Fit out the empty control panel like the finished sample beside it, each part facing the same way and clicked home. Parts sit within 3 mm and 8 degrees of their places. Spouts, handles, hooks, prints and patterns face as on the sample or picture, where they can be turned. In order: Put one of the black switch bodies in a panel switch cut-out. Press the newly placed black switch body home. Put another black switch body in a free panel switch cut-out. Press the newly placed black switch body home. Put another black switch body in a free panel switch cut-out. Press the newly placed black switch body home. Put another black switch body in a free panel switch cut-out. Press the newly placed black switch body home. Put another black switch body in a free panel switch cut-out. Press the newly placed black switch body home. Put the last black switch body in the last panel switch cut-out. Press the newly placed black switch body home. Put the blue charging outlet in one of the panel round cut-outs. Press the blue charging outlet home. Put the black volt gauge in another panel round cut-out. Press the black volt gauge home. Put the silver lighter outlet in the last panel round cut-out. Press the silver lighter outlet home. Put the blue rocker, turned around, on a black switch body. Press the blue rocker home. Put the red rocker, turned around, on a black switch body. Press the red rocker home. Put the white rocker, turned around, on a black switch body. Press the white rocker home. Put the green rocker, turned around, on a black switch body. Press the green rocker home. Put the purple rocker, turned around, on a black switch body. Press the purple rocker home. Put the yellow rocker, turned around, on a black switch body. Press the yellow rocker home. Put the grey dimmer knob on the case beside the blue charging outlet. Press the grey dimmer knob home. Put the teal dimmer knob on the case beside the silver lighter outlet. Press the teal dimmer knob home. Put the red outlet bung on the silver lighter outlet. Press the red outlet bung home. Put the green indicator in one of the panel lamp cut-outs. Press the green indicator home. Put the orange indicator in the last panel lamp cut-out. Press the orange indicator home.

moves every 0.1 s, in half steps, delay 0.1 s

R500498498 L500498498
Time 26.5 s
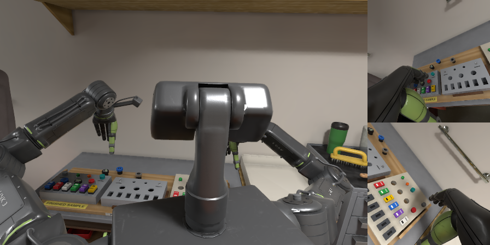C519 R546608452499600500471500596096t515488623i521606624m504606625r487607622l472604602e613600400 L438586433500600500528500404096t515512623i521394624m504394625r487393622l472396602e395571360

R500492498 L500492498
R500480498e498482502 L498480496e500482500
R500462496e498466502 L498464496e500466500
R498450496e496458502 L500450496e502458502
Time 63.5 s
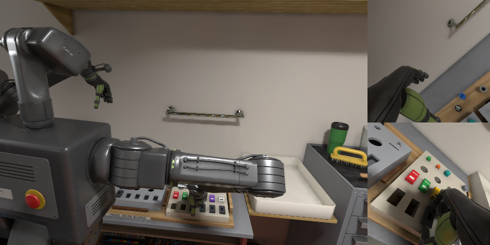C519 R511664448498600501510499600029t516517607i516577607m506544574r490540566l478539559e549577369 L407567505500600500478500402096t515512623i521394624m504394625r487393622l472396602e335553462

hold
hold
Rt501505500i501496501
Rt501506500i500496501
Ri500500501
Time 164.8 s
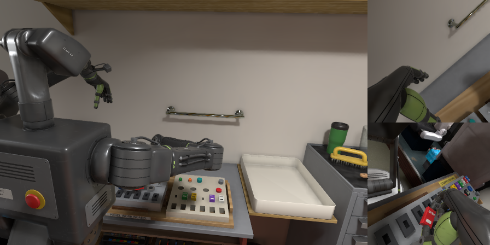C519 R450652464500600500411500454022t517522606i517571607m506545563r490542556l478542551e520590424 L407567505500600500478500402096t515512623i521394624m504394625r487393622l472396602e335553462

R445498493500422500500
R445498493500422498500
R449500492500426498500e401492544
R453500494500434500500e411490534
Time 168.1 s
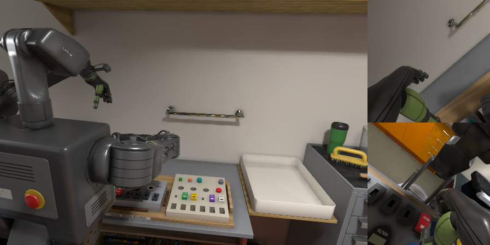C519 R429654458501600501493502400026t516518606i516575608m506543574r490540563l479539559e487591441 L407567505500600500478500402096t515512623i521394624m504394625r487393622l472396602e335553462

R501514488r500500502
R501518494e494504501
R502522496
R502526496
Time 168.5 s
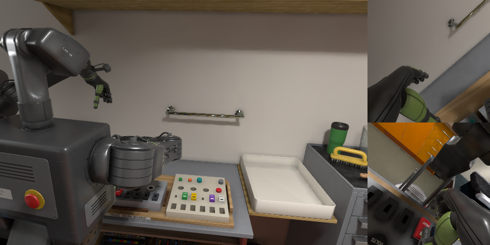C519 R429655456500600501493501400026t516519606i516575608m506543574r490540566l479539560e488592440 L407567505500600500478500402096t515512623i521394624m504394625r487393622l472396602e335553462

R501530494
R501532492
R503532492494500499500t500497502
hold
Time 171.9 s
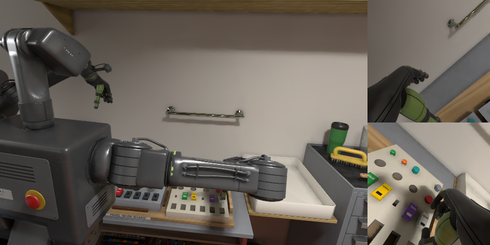C519 R543656462498600501507499600027t516518607i516575608m506543574r490540566l479539560e549577367 L407567505500600500478500402096t515512623i521394624m504394625r487393622l472396602e335553462

R498506498
hold
R496498498500500500500
hold
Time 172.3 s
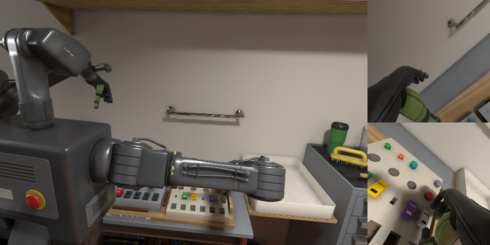C519 R543659462499600501510499599027t516518607i516575608m506543574r490540566l479539560e549578368 L407567505500600500478500402096t515512623i521394624m504394625r487393622l472396602e335553462

R498508500500498500500
R500518500
R498522500500498500500
R498518500
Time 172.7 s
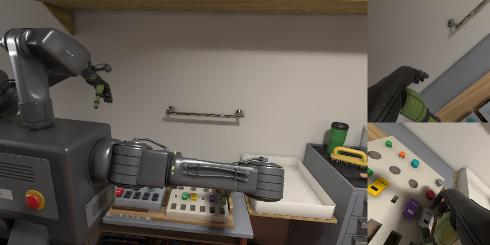C519 R544662463499600501509499600027t516518607i516575608m506543574r490540566l479539560e549579369 L407567505500600500478500402096t515512623i521394624m504394625r487393622l472396602e335553462

R498510498
R498500498
hold
hold
hold
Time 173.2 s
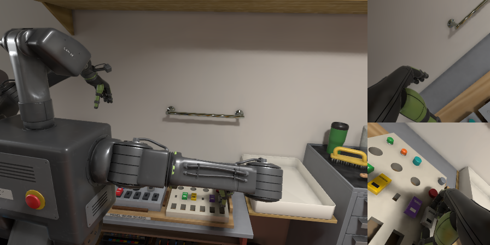C519 R543664463499600501509499600027t516518607i516575608m506543574r490540566l479539560e549580370 L407567505500600500478500402096t515512623i521394624m504394625r487393622l472396602e335553462

hold
Rt501505500i501495500
hold
Ri501495500
Rt500499499i500499499
Rt500501499i500497499m500500498r500500499l500500499
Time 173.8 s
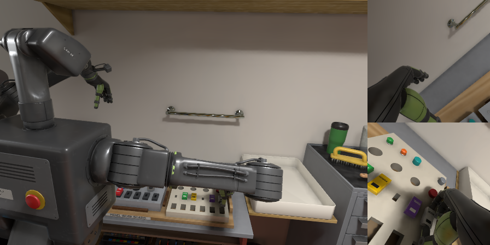C519 R544664463499600501509499600022t516521607i517572608m506543574r490540566l479539560e549580370 L407567505500600500478500402096t515512623i521394624m504394625r487393622l472396602e335553462

Rt500505498i500494497m500500497r500500497l500500497
Rt500506499i501493498m500500497l501500497
Rt500506499i501492498m500500497r500500497
Rt500507498m500500497r500500497l501501498
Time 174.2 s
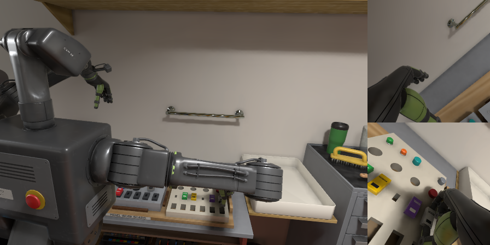C519 R544664463499600501509499600021t516521606i517571607m506544572r490540563l479539557e549580370 L407567505500600500478500402096t515512623i521394624m504394625r487393622l472396602e335553462

Rm500500497l500500498
Rm500500497r500500497l500500498
R498496498m500500497l500500498
R498490498m500500497r500501497l500501498
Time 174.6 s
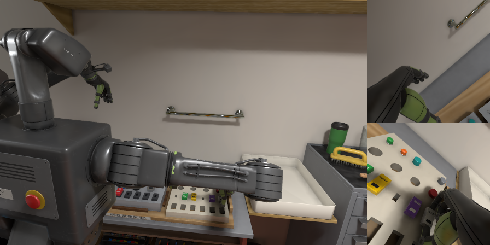C519 R543664463499600501509499600021t516522606i517571608m506544568r491540560l479540555e549580370 L407567505500600500478500402096t515512623i521394624m504394625r487393622l472396602e335553462

R498484498
R498476498m500501497l500501498
R490464499500494500500r499501498
R480450500500484500500
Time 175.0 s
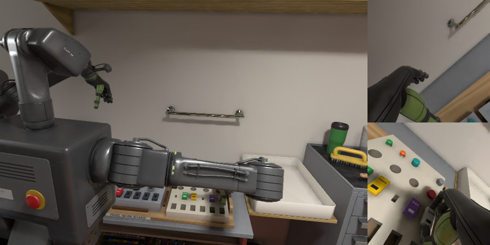C519 R544661463499600501509499600021t516522606i517571608m506544564r491541558l479541553e549579369 L407567505500600500478500402096t515512623i521394624m504394625r487393622l472396602e335553462

R460452499500466500500
R434466500500444500500
R414482501500428500500e500498522
R408494502500422500500
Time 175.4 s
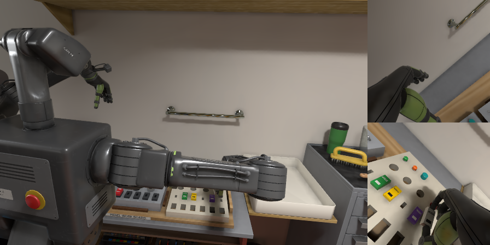C519 R535652462499600501483499599021t516522606i517571608m506545563r490542556l478541551e549577368 L407567505500600500478500402096t515512623i521394624m504394625r487393622l472396602e335553462

R410498502500422500500
R408498500500420500500
R407498498500420500500
R407498498500422500500
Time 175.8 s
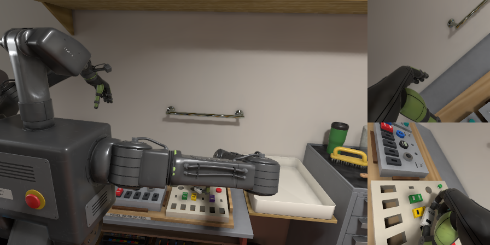C519 R516652462499600500431499572021t516522606i517571608m506545563r490542556l478541551e548579376 L407567505500600500478500402096t515512623i521394624m504394625r487393622l472396602e335553462

R408498500500422500500e480518576
R408498500500420500500
R408498500500422500500
R408498500500422500500
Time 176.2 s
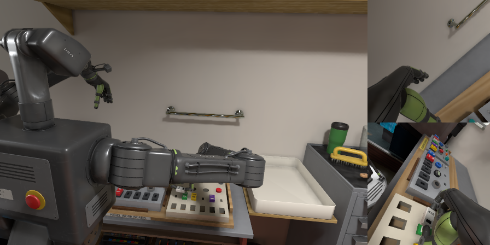C519 R496652462499600500402500520021t516522606i517571608m506545563r490542556l478541551e544584392 L407567505500600500478500402096t515512623i521394624m504394625r487393622l472396602e335553462

R407498498500422500500
R407498498500422500500e440510595
R409498498500422498500e432504594
R409496498500422498500e421506591
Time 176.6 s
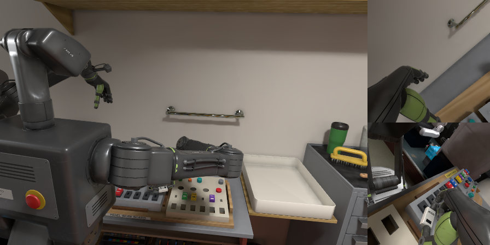C519 R476652461499600500408499461021t516522606i517571608m506545563r490542556l478541551e533588411 L407567505500600500478500402096t515512623i521394624m504394625r487393622l472396602e335553462

R407498498500424500500e411508586
R409498498500424500500e402506578
R411500495500424500500e396506571
R417500495500430500500e397500561
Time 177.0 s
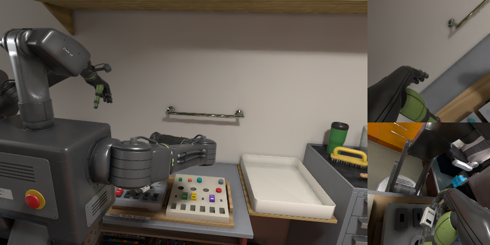C519 R456652461500600500445500416021t516522606i517571608m506545563r490542556l478541551e514589429 L407567505500600500478500402096t515512623i521394624m504394625r487393622l472396602e335552462

R431502496500442498500
R454504498500458500500
R476506496500476500500
R492502497
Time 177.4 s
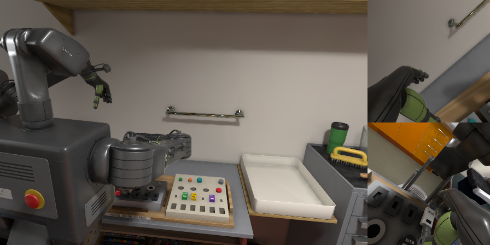C519 R441653460501600500487500401021t516522606i517571608m506545563r490542556l478541551e495589439 L407567505500600500478500402096t515512623i521394624m504394625r487393622l472396602e335553462

hold
hold
hold
hold
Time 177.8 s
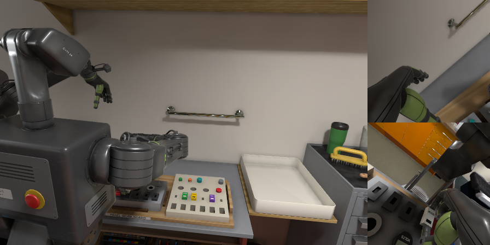C519 R439653460501600500491500400021t516522606i517571608m506545563r490542556l478541551e493589439 L407567505500600500478500402096t515512623i521394624m504394625r487393622l472396602e335553462

R500506498502500498500
R500512498502502496500
R502514498
R502510498
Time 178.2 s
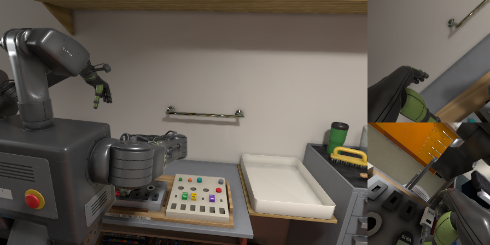C519 R439655460503600501490501401021t516522606i517571608m506545563r490542556l478541551e493590439 L407567505500600500478500402096t515512623i521394624m504394625r487393622l472396602e335553462

R502508498
R502508498
hold
hold
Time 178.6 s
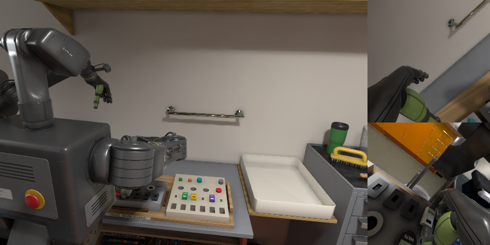C519 R439657461503600501490501401021t516522606i517571608m506545563r490542556l478541551e492591439 L407567505500600500478500402096t515512623i521394624m504394625r487393622l472396602e335553462

Rt500505499i501494498r500501500
Rt500502500i500498500
Rt500499500i500501500r500499500
Rt499497500i499503500r500499500
Rt499496500i500503500
hold
